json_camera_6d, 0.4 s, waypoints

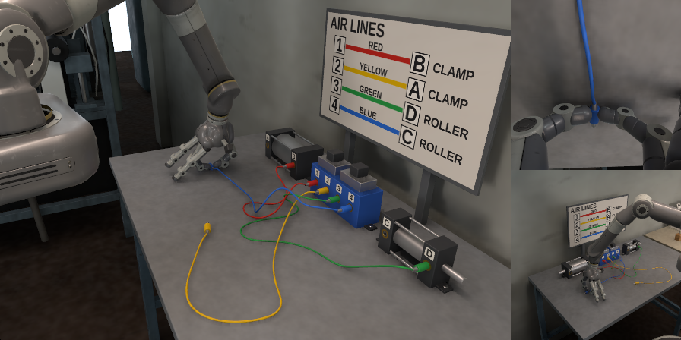R -139 -7 1314, -17 79 59, -89 13 -43, 7, tips 0 -18 157, 30 121 160, 0 12 160, -30 126 155. Base. Camera 560, 0 -90 -43
{"arm": {"position": [-0.139, -0.007, 1.314], "rotation": [0.418, 0.602, -0.680, -0.893, 0.135, -0.429], "gripper": 0.007, "thumb": [0.000, -0.018, 0.157], "index": [0.030, 0.121, 0.160], "middle": [0.000, 0.012, 0.160], "ring": [-0.030, 0.126, 0.155]}, "base": [0.000, 0.000, 0.000]}

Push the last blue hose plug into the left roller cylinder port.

{"arm": {"position": [-0.135, -0.023, 1.300], "rotation": [0.410, 0.604, -0.684, -0.897, 0.132, -0.421], "gripper": 0.000, "thumb": [0.000, -0.006, 0.151], "index": [0.030, 0.123, 0.159], "middle": [0.000, -0.007, 0.148], "ring": [-0.030, 0.126, 0.155]}, "base": [0.000, 0.000, 0.000]}
